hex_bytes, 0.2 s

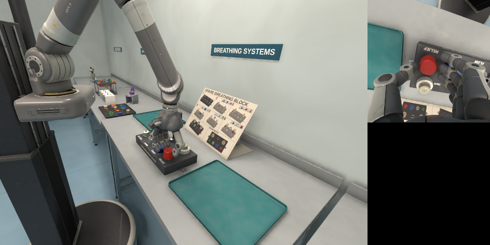R -49 390 629, -2 100 2, -73 -3 68, 52, tips 0 -39 176, 30 36 178, 0 36 178, -30 36 178. Base. Camera 487, 2 39 92, 100 -4 0

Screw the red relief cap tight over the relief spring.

8058007FF80681B453A9A800800800800800800800800800800800800800800800
